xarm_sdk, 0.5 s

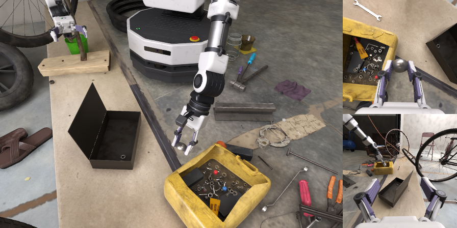R 552 -226 354, 63 78 -7, 78 -62 7, 96. L 740 289 166, 39 -17 -91, -30 -95 5, 37. Camera 1151 399 713, -68 -25 -69, -36 93 2
right.set_servo_cartesian([551.6, -226.3, 353.8, 134.2, -84.2, 97.0])
right.set_gripper_position(850)
left.set_servo_cartesian([739.9, 289.4, 165.8, 176.7, -24.8, -16.0])
left.set_gripper_position(327)

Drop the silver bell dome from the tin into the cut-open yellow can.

right.set_servo_cartesian([551.7, -226.4, 353.7, 133.7, -84.1, 97.6])
left.set_servo_cartesian([775.0, 403.0, 147.5, 181.4, -30.4, 0.7])
left.set_gripper_position(3)
